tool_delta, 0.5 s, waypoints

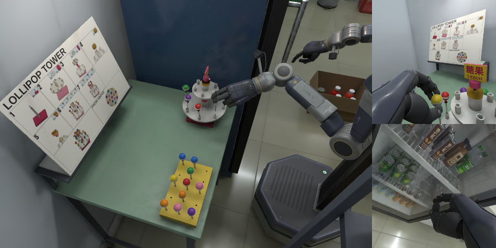R 581 797 1022, 11 98 17, -85 0 53, 0, tips 33 78 95, 29 110 122, 6 40 64, -10 37 59, -22 38 55. L 110 685 677, -65 73 20, 67 43 61, 17, tips 16 -33 123, 24 -65 125, 6 -63 124, -10 -43 56, -22 -42 51. Base. Camera 1652, -1 78 63, 100 1 0

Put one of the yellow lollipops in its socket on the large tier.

Rt500500500i499499500m500500500r500500500l500500500 L492506508500500500485t501488496i499508498m500505499r500500500l501500501 B500500500
